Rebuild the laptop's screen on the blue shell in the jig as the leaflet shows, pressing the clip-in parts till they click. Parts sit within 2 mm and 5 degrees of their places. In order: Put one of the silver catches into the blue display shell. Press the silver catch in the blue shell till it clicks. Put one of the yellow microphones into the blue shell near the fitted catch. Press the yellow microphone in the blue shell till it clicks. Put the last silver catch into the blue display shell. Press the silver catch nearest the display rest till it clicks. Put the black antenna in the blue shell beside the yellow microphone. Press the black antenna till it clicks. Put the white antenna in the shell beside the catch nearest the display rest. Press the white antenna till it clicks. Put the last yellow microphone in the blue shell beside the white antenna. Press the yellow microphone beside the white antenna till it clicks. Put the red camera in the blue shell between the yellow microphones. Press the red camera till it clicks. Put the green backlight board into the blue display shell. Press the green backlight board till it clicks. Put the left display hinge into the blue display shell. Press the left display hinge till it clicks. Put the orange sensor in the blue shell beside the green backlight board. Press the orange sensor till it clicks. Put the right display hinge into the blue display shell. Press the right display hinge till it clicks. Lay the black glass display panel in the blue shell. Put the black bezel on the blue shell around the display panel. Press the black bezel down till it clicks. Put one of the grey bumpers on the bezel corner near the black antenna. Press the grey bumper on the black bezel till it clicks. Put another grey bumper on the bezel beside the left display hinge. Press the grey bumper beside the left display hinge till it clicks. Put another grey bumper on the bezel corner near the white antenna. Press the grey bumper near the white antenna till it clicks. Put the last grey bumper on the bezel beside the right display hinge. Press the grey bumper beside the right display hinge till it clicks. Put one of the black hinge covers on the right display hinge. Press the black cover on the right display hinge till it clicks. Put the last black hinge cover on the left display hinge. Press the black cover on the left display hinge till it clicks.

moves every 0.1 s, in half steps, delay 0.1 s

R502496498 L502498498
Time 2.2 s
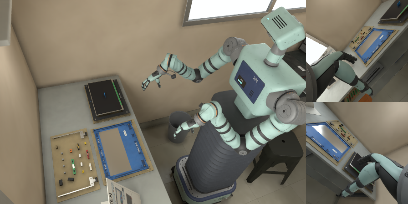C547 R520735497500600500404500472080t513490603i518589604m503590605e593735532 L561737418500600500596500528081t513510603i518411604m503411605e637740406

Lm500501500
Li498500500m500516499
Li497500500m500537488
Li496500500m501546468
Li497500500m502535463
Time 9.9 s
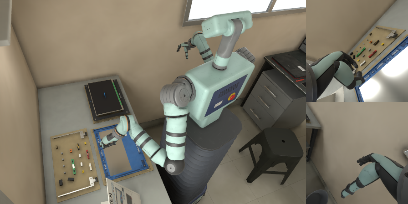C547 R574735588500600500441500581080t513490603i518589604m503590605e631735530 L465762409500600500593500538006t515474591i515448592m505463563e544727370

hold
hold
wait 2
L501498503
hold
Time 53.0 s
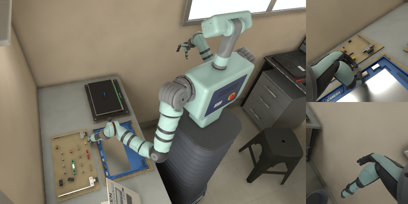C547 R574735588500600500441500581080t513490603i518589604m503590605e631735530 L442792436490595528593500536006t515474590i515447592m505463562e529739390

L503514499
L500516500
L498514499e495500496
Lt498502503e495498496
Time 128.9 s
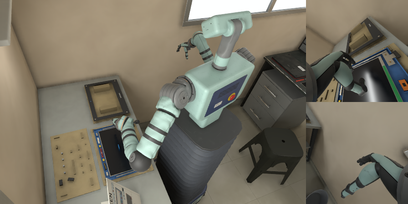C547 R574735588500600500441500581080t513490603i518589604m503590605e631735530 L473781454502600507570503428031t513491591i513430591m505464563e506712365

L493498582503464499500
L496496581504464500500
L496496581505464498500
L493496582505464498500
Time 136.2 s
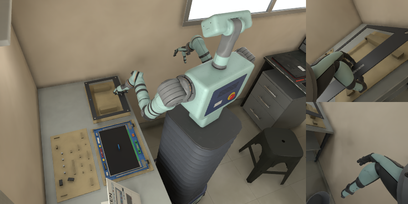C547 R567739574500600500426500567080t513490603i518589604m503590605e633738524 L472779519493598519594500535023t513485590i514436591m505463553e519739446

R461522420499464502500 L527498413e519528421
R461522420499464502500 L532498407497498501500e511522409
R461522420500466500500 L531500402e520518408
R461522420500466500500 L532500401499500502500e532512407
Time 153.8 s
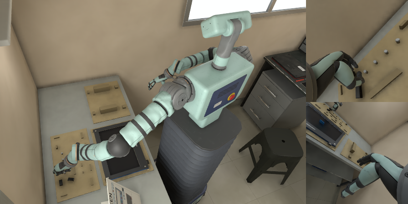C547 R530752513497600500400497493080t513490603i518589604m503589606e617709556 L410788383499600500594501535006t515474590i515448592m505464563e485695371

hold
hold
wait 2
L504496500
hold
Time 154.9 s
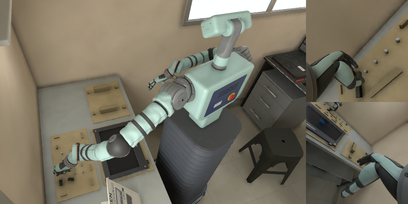C547 R530752513497600500400497493080t513490603i518589604m503589606e617709556 L410788383499600500594501535006t515474590i515448592m505464563e485696371

L502514505t500497500i500503500
L504510502t500495500i500505500
L502502501i500505500
L503498499t500497500i501506499
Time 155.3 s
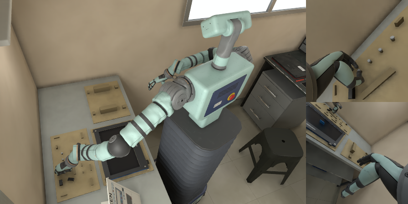C547 R530752513497600500400497493080t513490603i518589604m503589606e617709556 L410792385499600500594501535002t515472590i515450592m505464563e485700373

Lt500498500i501506499
Lt500501499i500501499
Lt500499498i500502498m500500498
Lm500500497
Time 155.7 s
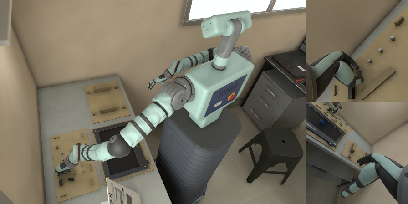C547 R530752513497600500400497493080t513490603i518589604m503589606e617709556 L410792385499600500594501535000t514471591i516454592m505464563e485700373

Lt501497499i501503499
Lm500500497
hold
L502494501i500502499m500500498
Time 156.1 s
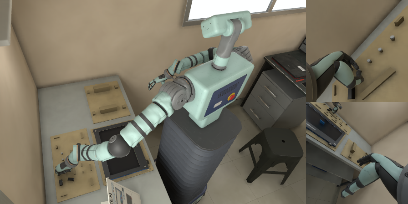C547 R530752513497600500400497493080t513490603i518589604m503589606e617709556 L410792385499600500594501535000t515471590i516454592m505463559e485700373

L502484501
L507470499
L532464496
L560468493
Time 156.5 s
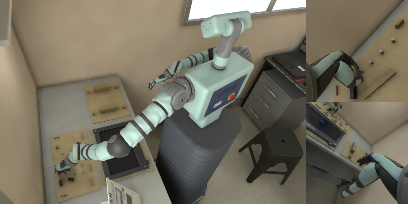C547 R530752513497600500400497493080t513490603i518589604m503589606e617709556 L411789385499600500594501535000t515471590i516454592m505463557e486695369

L583478490
L596490489
L598498490e542478459
L598500490
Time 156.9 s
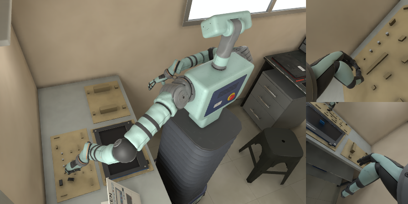C547 R530752513497600500400497493080t513490603i518589604m503589606e617709556 L429785383499600500594501535000t515471590i516454592m505463557e495688359

R502498501 L599500488
L599498488
L595498491
L591498491e550492474
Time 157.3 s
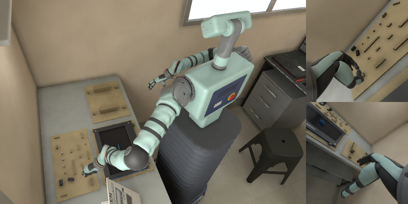C547 R530752513497600500400497493080t513490603i518589604m503589606e617709556 L447785381499600500594501535000t515471590i516454592m505463557e504686353

L577502494
L559506495
L537510496
L518512499
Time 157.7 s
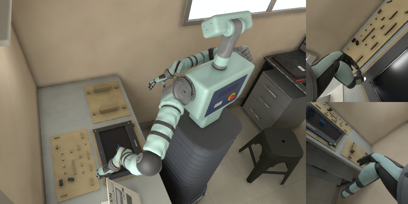C547 R530752512497600500400497493080t513490603i518589604m503589606e617709556 L465787379499600500594501535000t515471590i516454592m505463557e516687348

L506508501
hold
hold
hold
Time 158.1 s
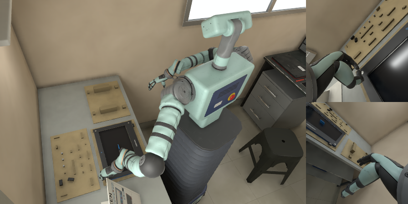C547 R530752512497600500400497493080t513490603i518589604m503589606e617709556 L466788379499600500594501535000t515471590i516454592m505463557e516688348

hold
hold
L499498502
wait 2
L502496501
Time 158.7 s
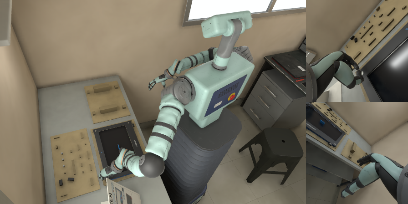C547 R530752512497600500400497493080t513490603i518589604m503589606e617709556 L466789379499600500594501535000t515471590i516454592m505463557e516688348

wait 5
L504500502
L506504501
L506506501
L504506502i500501500
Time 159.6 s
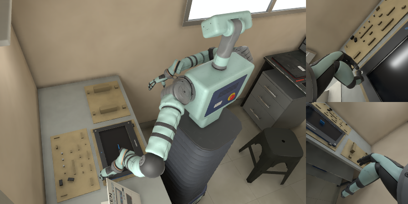C547 R530752512497600500400497493080t513490603i518589604m503589606e617709556 L467789379499600500594501535000t515471590i516454592m505463557e517689348

L502504501t500499500
Lt500501500i500499500
L502498501t500502500
L502498501t500503500i500497500
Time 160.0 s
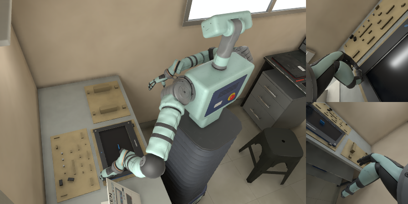C547 R530752513497600500400497493080t513490603i518589604m503589606e617709556 L467791379499600500594501535000t515471590i516453592m505463557e517690348

Lt500504500i499494500m500500502
Lt500502500m500500503
Lm500500504
Lm500500502
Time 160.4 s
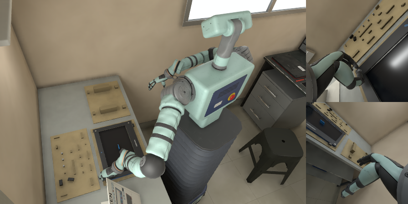C547 R530752512497600500400497493080t513490603i518589604m503589606e617709556 L467791379499600500594501535006t515474590i515448592m505464559e517690348

L499486502m500500502
L497478501
L489486500
L482496497
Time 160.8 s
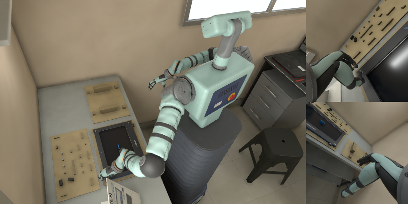C547 R530752512497600500400497493080t513490603i518589604m503589606e617709556 L466789379499600500594501535006t515474590i515447592m505464562e517688348

L486504498t500499500e484502506
L496510500
L502512501
L504510502
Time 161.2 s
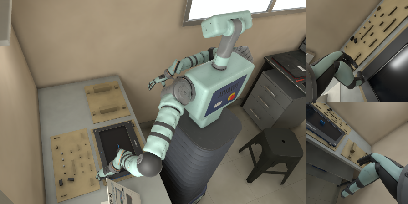C547 R530752512497600500400497493080t513490603i518589604m503589606e617709556 L463790379499600500594501535005t515473590i515447592m505464562e514690349

L502508501t500501501
L501510498
L501510498
Lt500503504
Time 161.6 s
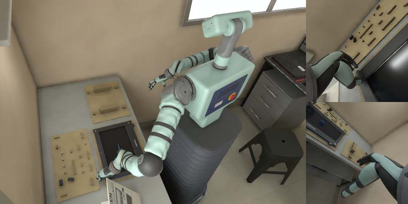C547 R531752513497600500400497493080t513490603i518589604m503589606e617709556 L464791379499600500594501535004t515471588i515447592m505464562e514690349

Lt500504504
Lt500505505
L499506497
L499494497t500506506
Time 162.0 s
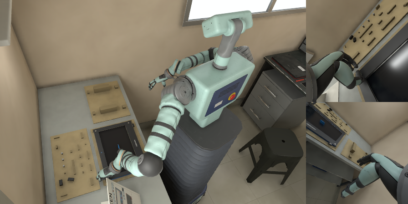C547 R531752513497600500400497493080t513490603i518589604m503589606e617709556 L464791379499600500594501535004t515472588i515447592m505464562e514690349

L496482500
L471472507t500505504
L444468513t500501500e453478512
L424476519t500498498
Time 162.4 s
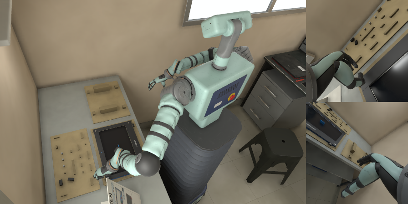C547 R530752512497600500400497493080t513490603i518589604m503589606e617709556 L459787379499600500594501535009t515477594i515447592m505464562e512688349

L411488525t500497497
L406494525
L405496522
L405496522
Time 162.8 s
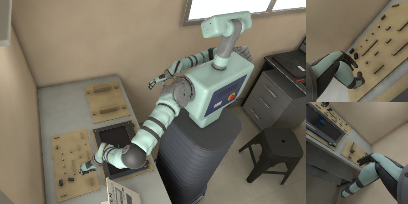C547 R530752513497600500400497493080t513490603i518589604m503589606e617709556 L439786384500600500594500535007t515474591i515447592m505464562e500688355

L407494523e447516547
L412494523
L417494521
L429496517
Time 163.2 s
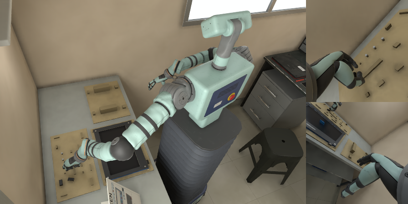C547 R530752513497600500400497493080t513490603i518589604m503589606e617709556 L418786389500600500594500535006t515474591i515447592m505464562e488691365

L444498513
L466504509
L485508504
L496504500
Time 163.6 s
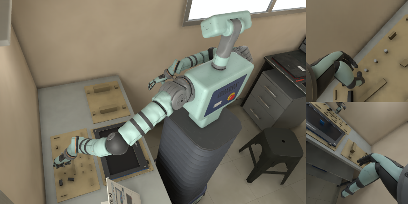C547 R530752513497600500400497493080t513490603i518589604m503589606e617709556 L407787392500600500594500535006t515474591i515447592m505464562e483698375

hold
hold
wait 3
L505496498
hold
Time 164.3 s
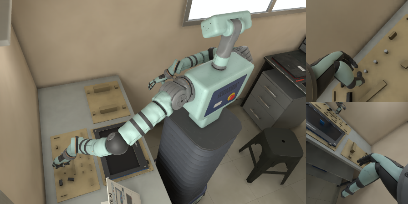C547 R530752513497600500400497493080t513490603i518589604m503589606e617709556 L407787392499600500594501535006t515474591i515447592m505464562e483698375

hold
hold
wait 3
L499508508
L497516516
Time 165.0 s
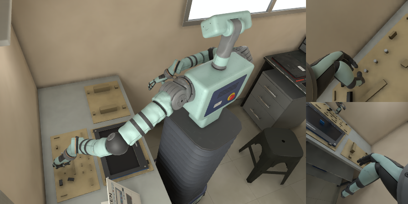C547 R530752513497600500400497493080t513490603i518589604m503589606e617709556 L407787392499600500594501535006t515474591i515447592m505464562e483698375

L499516513
L499514506t500499500i500503500
L499508502t500497500i501505500
L503502499t500497500i501505500
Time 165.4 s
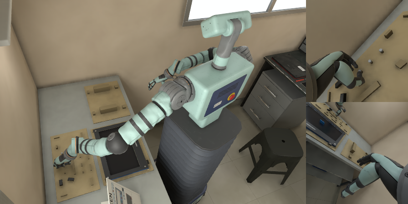C547 R530752513497600500400497493080t513490603i518589604m503589606e617709556 L406792394499600500594501535005t515474591i515448592m505464562e482703379

L504498500t500497500i501506500
Lt500497500i500505500
Lt500497500i500505499
Lt500500499i500502499
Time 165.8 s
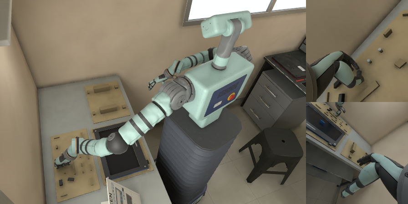C547 R530752513497600500400497493080t513490603i518589604m503589606e617709556 L406792394499600500594501535000t515471591i516454593m505464562e482703379

Lt500499498i501503498m500500498
Lt500498498m500500497
Lt501496498i501504498
Lm500500498
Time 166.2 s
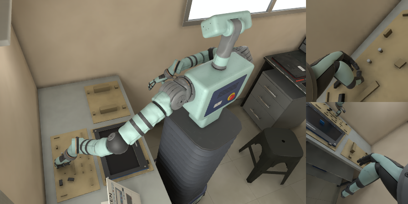C547 R530752513497600500400497493080t513490603i518589604m503589606e617709556 L406792394499600500594501535000t514472590i516455592m505464560e482703379

L503494499
L503482499
L509468500
L537464501
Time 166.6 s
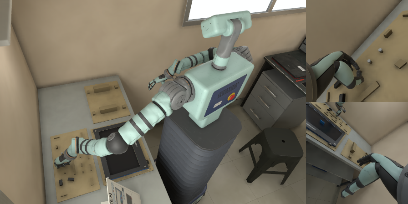C547 R530752513497600500400497493080t513490603i518589604m503589606e617709556 L406791394499600500594501535000t515472590i516455592m505464559e482702378

L569466502
L591478502t500497499m500500499e529462449
L601492502e532470455
L606498502
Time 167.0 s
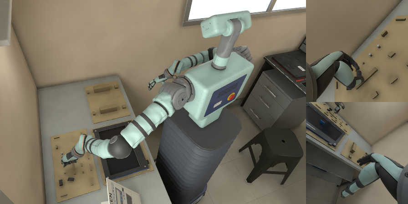C547 R530752513497600500400497493080t513490603i518589604m503589606e617709556 L421785395499600500594501535000t515472591i516455592m505464558e489692365

L608500503
L608500503
L608498503
L608498503e548500469
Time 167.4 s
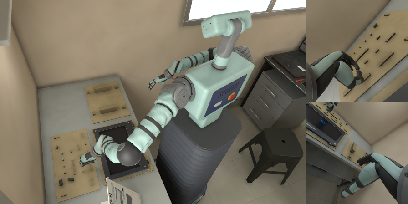C547 R530752513497600500400497493080t513490603i518589604m503589606e617709556 L442785395499600500594501535000t515472591i516455592m505464558e496691359

L606500502e546502474
L605500504e549508478
L605498504
L605498504
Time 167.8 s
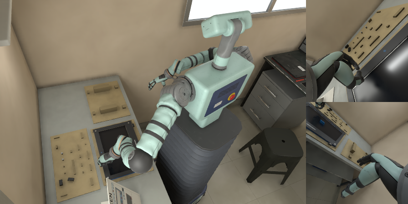C547 R530752513497600500400497493080t513490603i518589604m503589606e617709556 L468785396499600500594501535000t515472591i516455592m505464558e511693351

L606500502e564512482
L606500502e562512488
L605498504e566510487
L602498505e569510491
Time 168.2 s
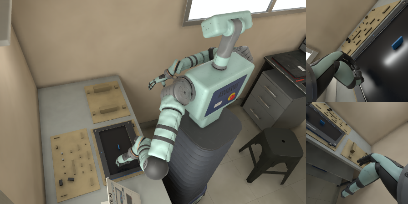C547 R530752512497600500400497493080t513490603i518589604m503589606e617709556 L491786396499600500594501535000t515472591i516455592m505464558e526695348

L596500504e563508495
L584500503
L569504502
L543510501
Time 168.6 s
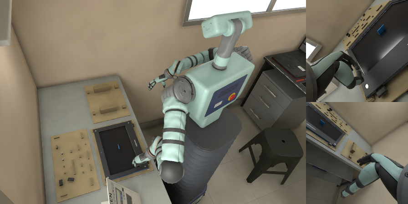C547 R530752512497600500400497493080t513490603i518589604m503589606e617709556 L509786397499600500594501535000t515472591i516455592m505464558e536697347

L519514502
L506508502
hold
L500498500
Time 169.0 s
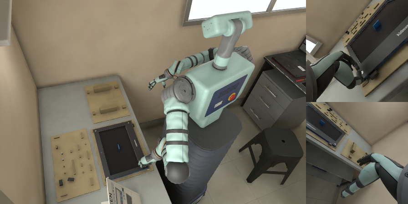C547 R530752512497600500400497493080t513490603i518589604m503589606e617709556 L515789397499600500594501535000t515472591i516455592m505464558e541699348

hold
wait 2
L499498502
L497498501
hold
